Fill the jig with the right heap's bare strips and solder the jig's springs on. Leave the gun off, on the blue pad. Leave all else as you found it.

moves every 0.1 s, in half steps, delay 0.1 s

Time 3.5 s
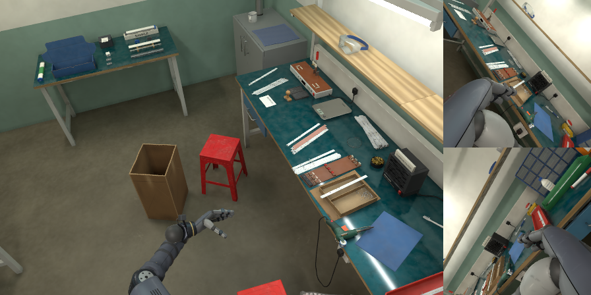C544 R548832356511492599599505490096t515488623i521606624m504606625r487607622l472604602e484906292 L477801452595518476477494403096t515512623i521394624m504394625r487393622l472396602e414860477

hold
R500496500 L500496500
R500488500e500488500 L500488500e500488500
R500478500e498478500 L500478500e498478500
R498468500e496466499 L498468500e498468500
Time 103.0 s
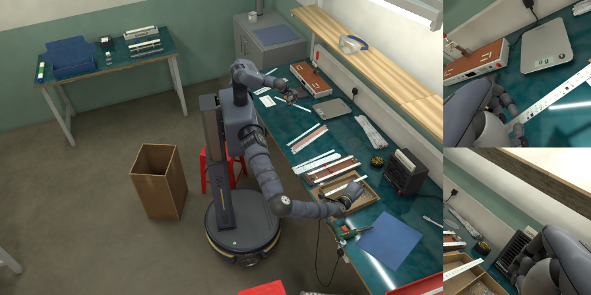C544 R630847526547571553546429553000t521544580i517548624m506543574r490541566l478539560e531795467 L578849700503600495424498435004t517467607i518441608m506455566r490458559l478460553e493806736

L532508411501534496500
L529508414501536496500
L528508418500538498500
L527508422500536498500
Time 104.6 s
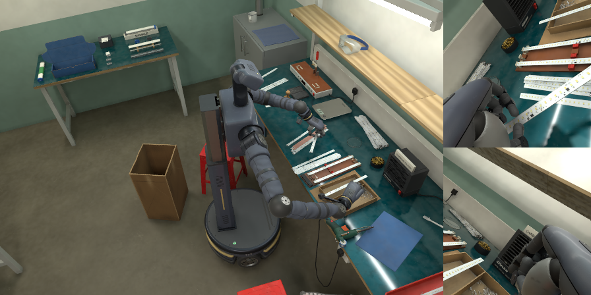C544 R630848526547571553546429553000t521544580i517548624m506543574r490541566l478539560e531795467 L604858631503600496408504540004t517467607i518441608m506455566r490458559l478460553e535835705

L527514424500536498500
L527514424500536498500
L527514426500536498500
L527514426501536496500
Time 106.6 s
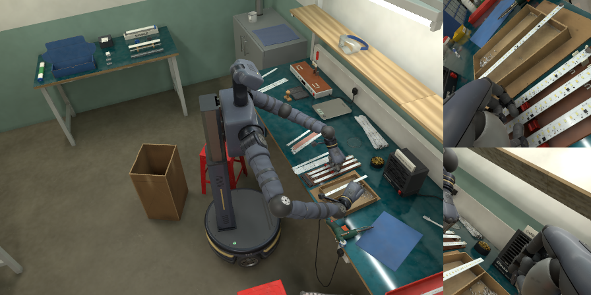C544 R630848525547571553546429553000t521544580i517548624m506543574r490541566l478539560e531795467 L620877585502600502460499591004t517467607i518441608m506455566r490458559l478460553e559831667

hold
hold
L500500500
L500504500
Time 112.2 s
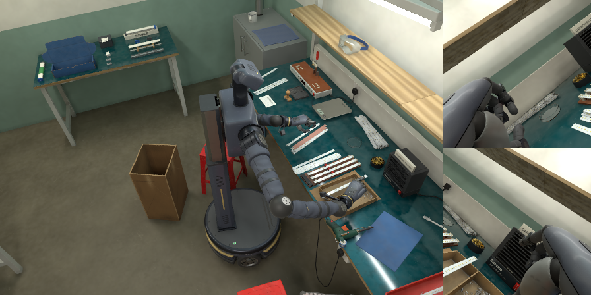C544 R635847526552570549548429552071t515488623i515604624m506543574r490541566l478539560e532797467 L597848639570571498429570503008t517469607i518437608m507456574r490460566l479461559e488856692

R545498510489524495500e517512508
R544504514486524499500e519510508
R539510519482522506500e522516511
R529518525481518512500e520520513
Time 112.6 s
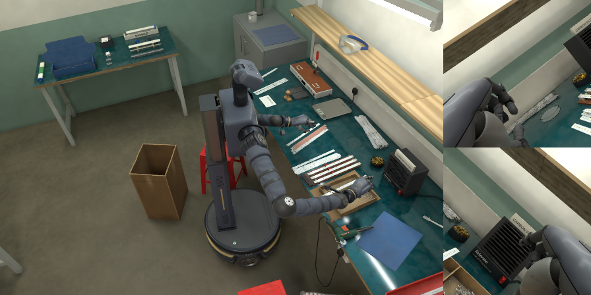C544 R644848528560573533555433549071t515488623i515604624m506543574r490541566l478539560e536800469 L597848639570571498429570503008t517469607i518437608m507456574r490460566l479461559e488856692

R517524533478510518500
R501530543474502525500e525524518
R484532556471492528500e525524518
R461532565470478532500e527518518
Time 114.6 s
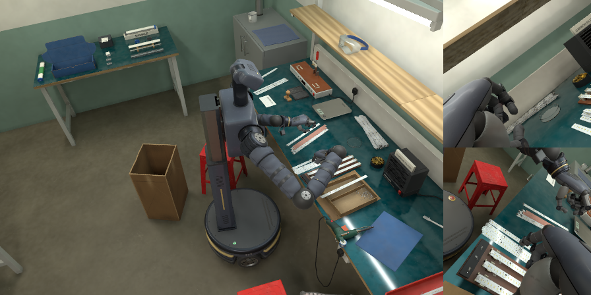C544 R594849567500600500460500592071t515488623i515604624m506543574r490541566l478539560e558809485 L597848639570571498429570503008t517469607i518437608m507456574r490460566l479461559e488856692

hold
hold
hold
R500502500
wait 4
R495518505t500507501i500497501
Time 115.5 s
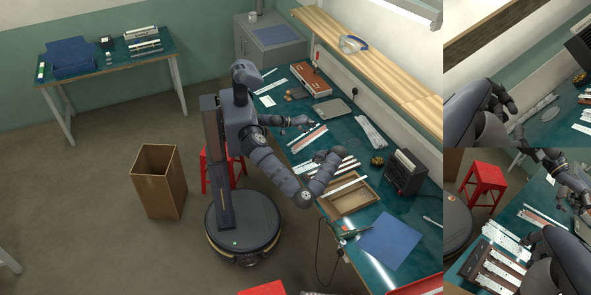C544 R594850567500600500460500592071t515488623i515604624m506543574r490541566l478539560e558809485 L597848639570571498429570503008t517469607i518437608m507456574r490460566l479461559e488856692

R490536510t500515501i500488501
R487544513t500515499i500488501
R487542513t500512494i500489496
R487542513t500511487i500490488
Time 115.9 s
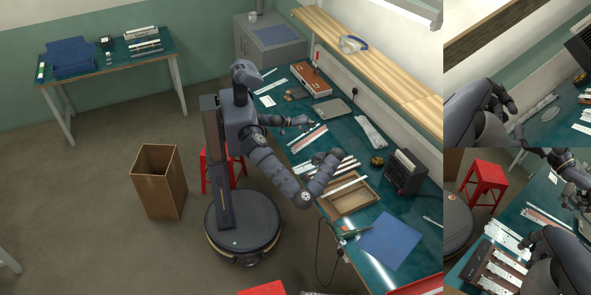C544 R592856568500600500460500592051t516502624i515593626m506543574r490541566l478539560e557812486 L597848639570571498429570503008t517469607i518437608m507456574r490460566l479461559e488856692

R487544513t500511485i501488483
R487544513498498500500t501512489i501490487
R489540512t501512494i501490494
R494524507500500500500t501511498i501491499
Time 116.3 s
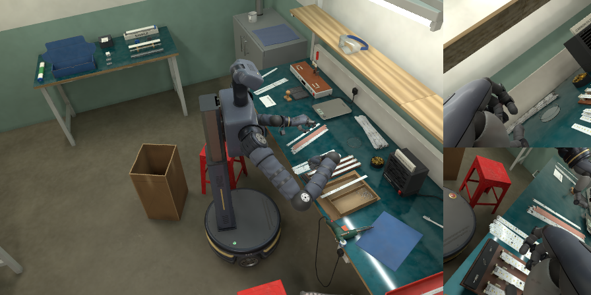C544 R590865571500600500460500592029t516516609i516577609m506543574r490541566l478539560e557816487 L597848639570571498429570503008t517469607i518437608m507456574r490460566l479461559e488856692

R498508502t501510499i502487500
Ri501494500
Ri501494500
Rt499500500i500498499
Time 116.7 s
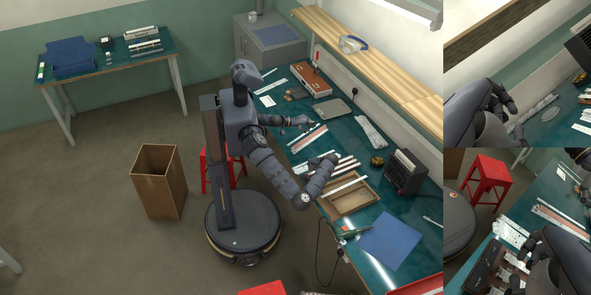C544 R589869572500600500460500591010t517529607i518564608m506543574r490541566l478539560e556817488 L597848639570571498429570503008t517469607i518437608m507456574r490460566l479461559e488856692

Rt500499498i501492496m500500499r500500499l501500499
Rt500500499i500498500m500501500r500499500l501500500
Rt500502499i500497499m500501500
Rt501510497i501492497m500500498r500500498l500501498
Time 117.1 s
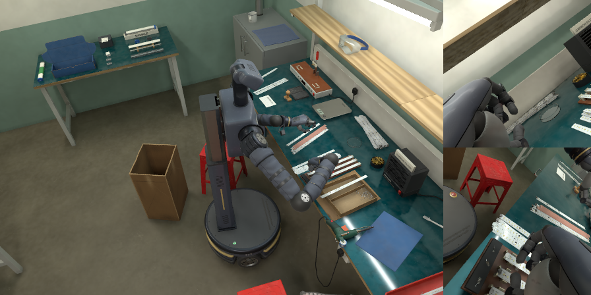C544 R589869572500600500460500592006t517530605i518559606m506543574r490540565l479539559e556817488 L597848639570571498429570503008t517469607i518437608m507456574r490460566l479461559e488856692

Rt500502501i500501501m500500501r500501500l500501500
Ri499504502m500500501r500500501l500500501
hold
hold
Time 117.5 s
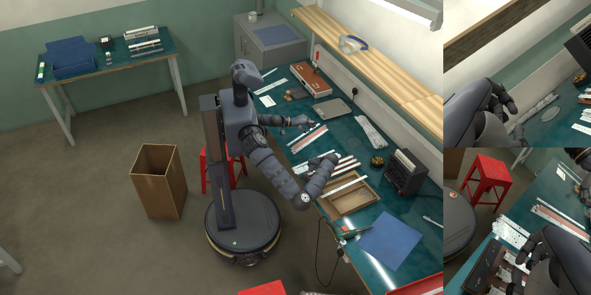C544 R589869572500600500460500592002t517534606i518559607m506544574r490540566l479540559e556817488 L597848639570571498429570503008t517469607i518437608m507456574r490460566l479461559e488856692

R495500497502514500500
R489500494502534500500
R486500489502548500500
R486500489502550500500
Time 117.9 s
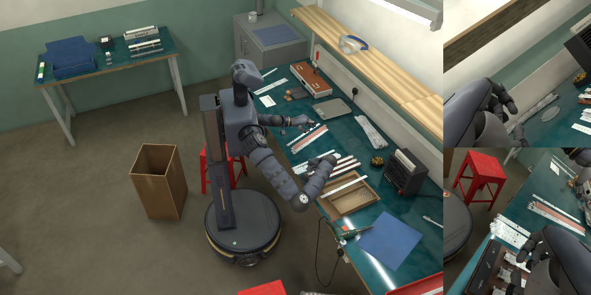C544 R588869571500600500471500596005t517533606i518561608m506544574r490540566l479539560e553816485 L597848639570571498429570503008t517469607i518437608m507456574r490460566l479461559e488856692

R486502491502550498500
R484504490502548498500
R484506490504548501500
R486508491504548501500
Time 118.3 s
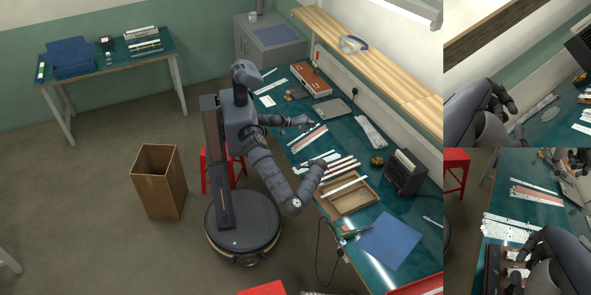C544 R585869569501600502508498600005t517533606i518561608m506544574r490540566l479539560e544812477 L597848639570571498429570503008t517469607i518437608m507456574r490460566l479461559e488856692

R489506494502536500500
hold
hold
hold
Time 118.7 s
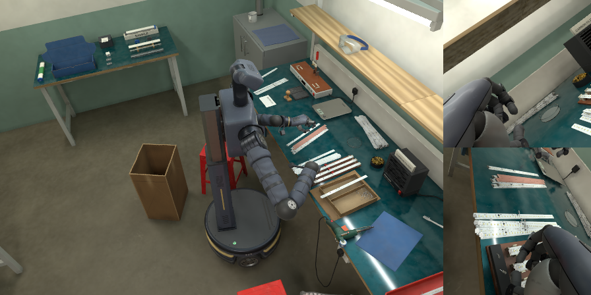C544 R582870568501600503532497595005t517533606i518561608m506544574r490540566l479539560e539811474 L597848639570571498429570503008t517469607i518437608m507456574r490460566l479461559e488856692

R498512500
R496524499498502500500
R496528501
R496526501498502500500
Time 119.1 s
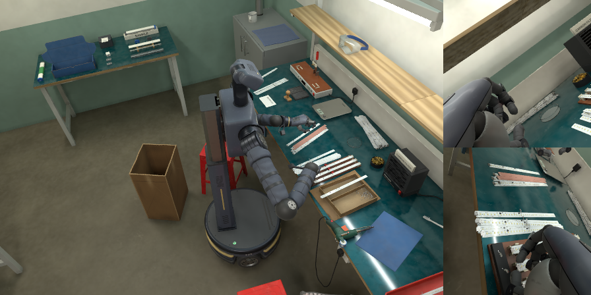C544 R582873568501600503533497594005t517533606i518561608m506544574r490540566l479539560e539812474 L597848639570571498429570503008t517469607i518437608m507456574r490460566l479461559e488856692

R498520502
R500514502
R500510500
R500506498
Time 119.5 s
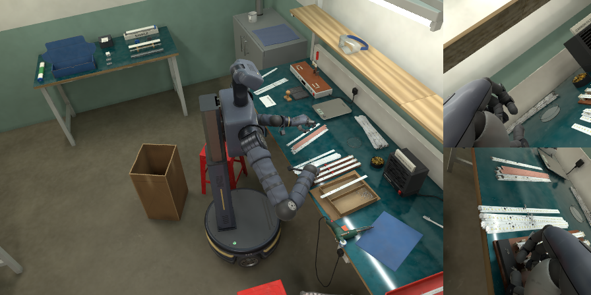C544 R582877568501600502534498594005t517533606i518561608m506544574r490540566l479539560e539814475 L597848639570571498429570503008t517469607i518437608m507456574r490460566l479461559e488856692

R500504500
hold
hold
hold
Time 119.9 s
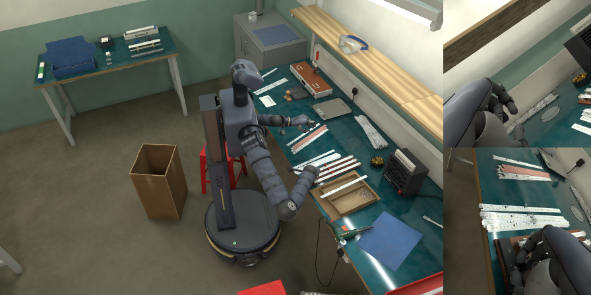C544 R582878568501600502534498594005t517533606i518561608m506544574r490540566l479539560e538814475 L597848639570571498429570503008t517469607i518437608m507456574r490460566l479461559e488856692

R498502500
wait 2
R500500500502500500500
R500496500504500499500
R500494500504500499500
R500494502504500499500
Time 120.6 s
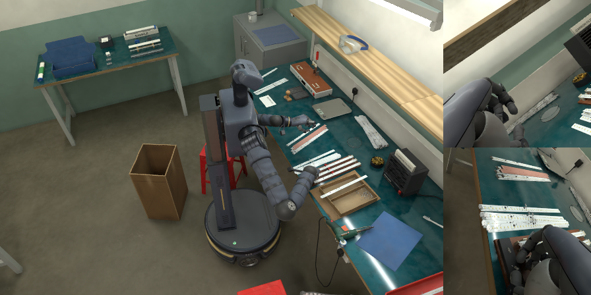C544 R582878568501600504534496594005t517533606i518561608m506544574r490540566l479539560e538814475 L597848639570571498429570503008t517469607i518437608m507456574r490460566l479461559e488856692

R500496502502500498500
hold
hold
hold
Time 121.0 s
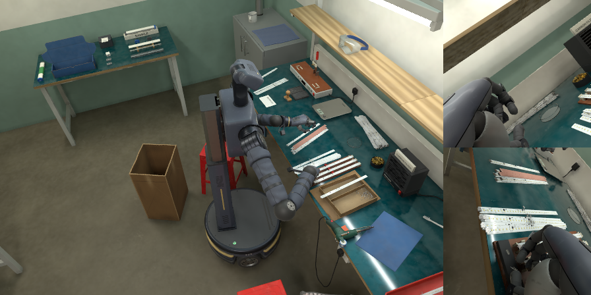C544 R582877568502600505534494594005t517533606i518561608m506544574r490540566l479539560e537813474 L597848639570571498429570503008t517469607i518437608m507456574r490460566l479461559e488856692

R500502500
R502504500
R500504500
R500504500
hold
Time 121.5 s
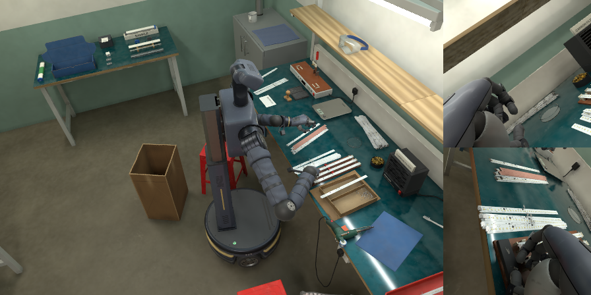C544 R582878568502600505534494594005t517533606i518561608m506544574r490540566l479539560e537813474 L597848639570571498429570503008t517469607i518437608m507456574r490460566l479461559e488856692

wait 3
R500502500
hold
hold
Rt501500500
R500500500t501504500i501496500
Rt500505500i500495500
Ri501495500
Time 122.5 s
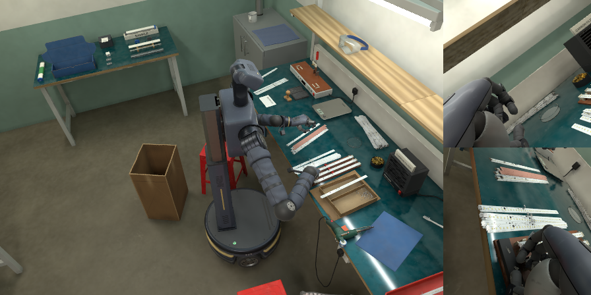C544 R582878568502600505534494594004t518534606i518560608m506544574r490540566l479539560e537813474 L597848639570571498429570503008t517469607i518437608m507456574r490460566l479461559e488856692

Ri501495500
Ri501495500
Rt500501500i500495499
Rt500502500
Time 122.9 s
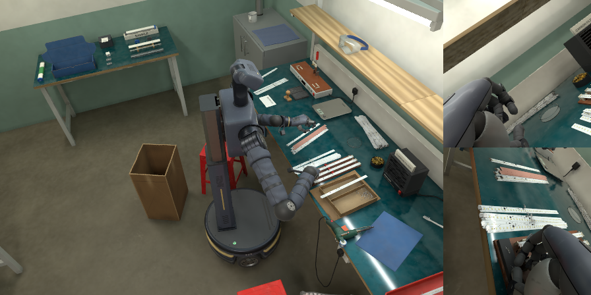C544 R582878568502600505534494594000t517538606i519554608m506544574r490540566l479539560e537813474 L597848639570571498429570503008t517469607i518437608m507456574r490460566l479461559e488856692

Rt500500499i500499499l500500499
Rt500501499i500498499m500500498r500501498l500500498
Rt501502499i501497499m500500497r500500497l501500497
Rm500500497r500500497
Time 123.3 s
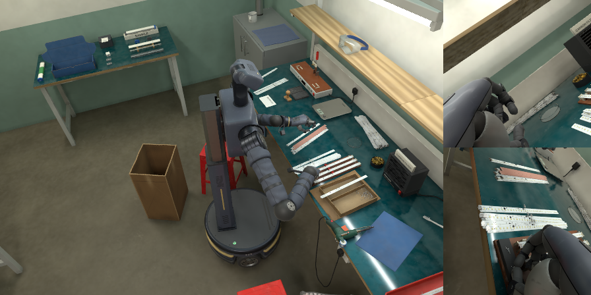C544 R582878568502600505534494594000t517537606i519553608m506544574r490540566l478539559e537813474 L597848639570571498429570503008t517469607i518437608m507456574r490460566l479461559e488856692

Rm500500497r500500497l500501498
Rm500500497l500501498
Rr500501498
hold
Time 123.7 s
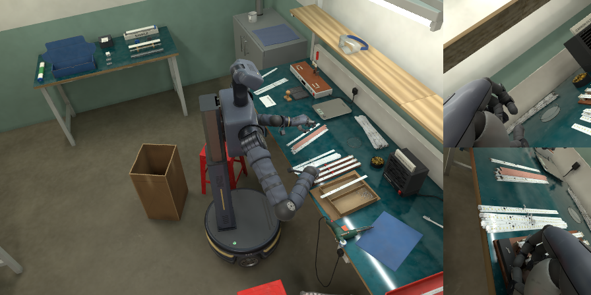C544 R582878568502600505534494594000t518537606i520552608m506544569r490540562l479540556e537813474 L597848639570571498429570503008t517469607i518437608m507456574r490460566l479461559e488856692

hold
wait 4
R500494500
R500488500
R500484500
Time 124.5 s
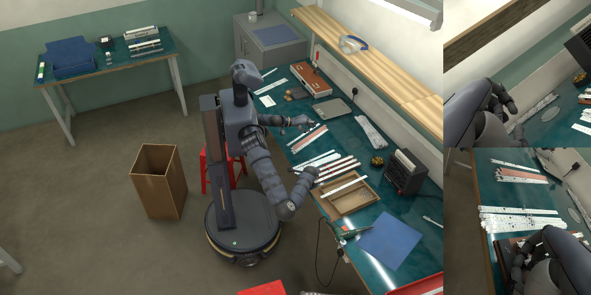C544 R582877568502600505534494594000t518538606i520552608m506544568r490541561l479540555e537813474 L597848639570571498429570503008t517469607i518437608m507456574r490460566l479461559e488856692

R500484500
R500484500
R500486500
R500492500
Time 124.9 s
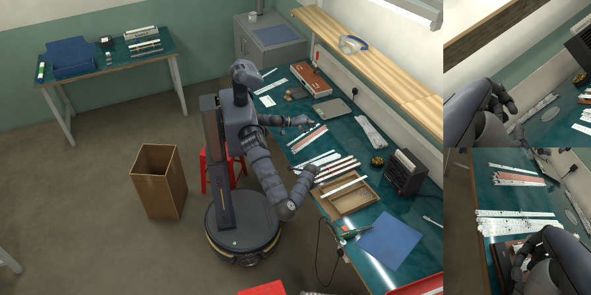C544 R582874568502600505534494594000t518538606i520552608m506544568r490541561l479540555e537812474 L597848639570571498429570503008t517469607i518437608m507456574r490460566l479461559e488856692

R500496500
hold
R500500500
R502500502500496500500
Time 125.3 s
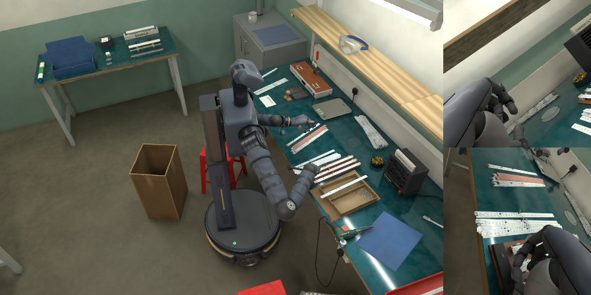C544 R582873568502600505534494594000t518538606i520552608m506544568r490541561l479540555e538811474 L597848639570571498429570503008t517469607i518437608m507456574r490460566l479461559e488856692

R508498510500478500500
R517496518500460500500
R522496523498450500500e551512530
R522494523498448498500e551516536
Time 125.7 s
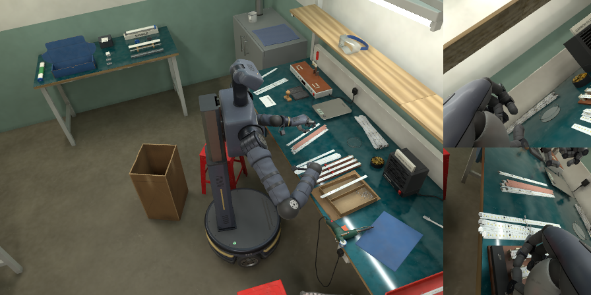C544 R584873571501600505514494599000t518538606i520552608m506544568r490541561l479540555e541813476 L597848639570571498429570503008t517469607i518437608m507456574r490460566l479461559e488856692

R522494523498448498500e551520540
R520494523500448500500
R522494523500448500500
R522496523498448498500
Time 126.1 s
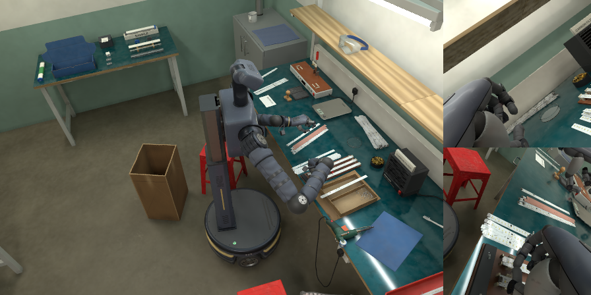C544 R589871576500600505475495597000t518538606i520552608m506544568r490541561l479540555e553817485 L597848639570571498429570503008t517469607i518437608m507456574r490460566l479461559e488856692

R522498523498448498500
R522498523498448498500
R522498523498450498500
R520498523498450500500
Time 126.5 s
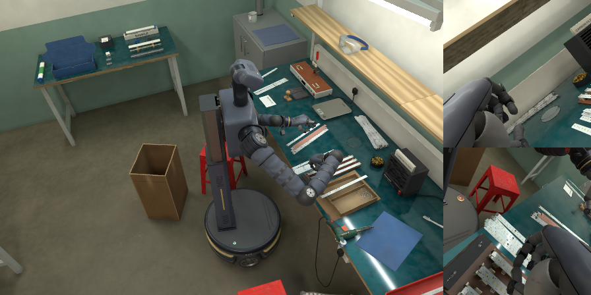C544 R593871581500600505440496580000t518538606i520552608m506544568r490541561l479540555e564820497 L597848639570571498429570503008t517469607i518437608m507456574r490460566l479461559e488856692

R520500523498448500500
R522500523498448498500
R522500523498448498500
R520500523498450498500
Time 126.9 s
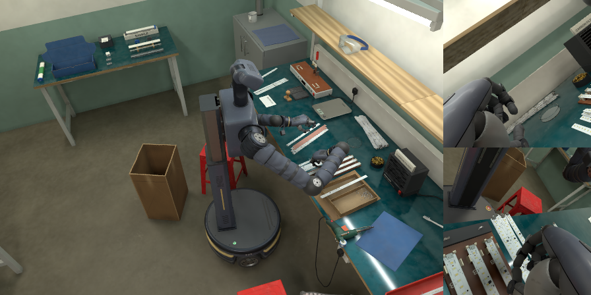C544 R598871586499600504414497551000t518538606i520552608m506544568r490541561l479540555e573820511 L597848639570571498429570503008t517469607i518437608m507456574r490460566l479461559e488856692

R520502523496450499500
R522502523497448497500e533480573
R522502523498448498500e528478570
R520502523498450498500e526472567
